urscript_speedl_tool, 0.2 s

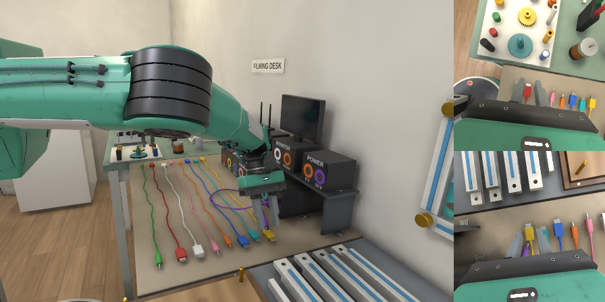R 104 358 572, 16 91 -39, -93 1 -37, 30. L -336 305 1098, -15 90 40, 93 -1 36, 23. Camera 400, 0 29 96, 100 -1 0

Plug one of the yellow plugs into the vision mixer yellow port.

speedl(in_tool([-0.014, -0.014, 0.007, -0.04, 0.01, 0.08]), a=5) # right
rq_move(184) # right
speedl(in_tool([0.000, 0.000, 0.000, 0.00, 0.00, 0.00]), a=5) # left
rq_move(202) # left
